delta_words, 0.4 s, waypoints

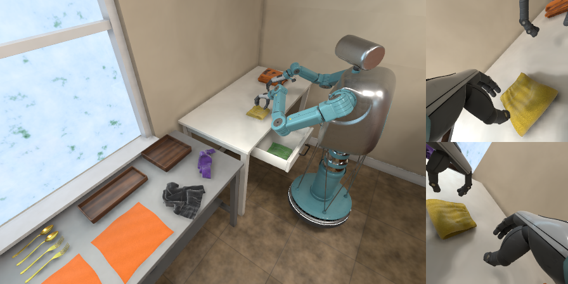R 425 825 1555, -18 98 4, -96 -18 20, 46, tips 15 16 124, 21 77 125, 4 77 125. L 313 856 1389, -13 98 13, 69 18 -70, 45, tips 15 -17 124, 21 -77 125, 4 -77 125. Base. Camera 1759, -3 65 76, 100 4 0

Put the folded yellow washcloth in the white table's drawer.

R right 56 up 5 away 42 tipaway 1 tipleft 3 close 2t500501500i500501500m500500500 L right 45 down 5 near 1 tipaway 2 ccw 7 tipleft 2t500500500i500500500m500500500
